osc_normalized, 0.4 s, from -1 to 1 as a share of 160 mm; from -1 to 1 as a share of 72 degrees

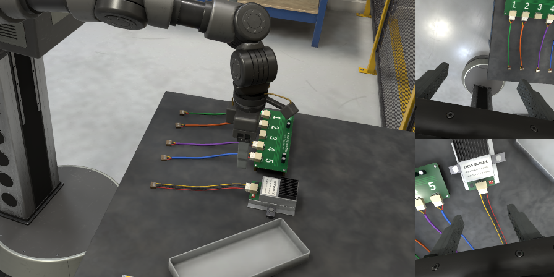R 693 -261 943, 3 0 -100, 14 -99 0, 70. L 547 115 1127, 0 0 -100, 0 -100 0, 110. Camera 881 -1167 1676, -23 76 -61, 94 34 7

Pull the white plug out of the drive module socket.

[0.045, 0.005, -0.401, -0.002, 0.003, 0.001, 0.35, 0.000, 0.000, 0.000, 0.000, 0.000, 0.000, -1.00]
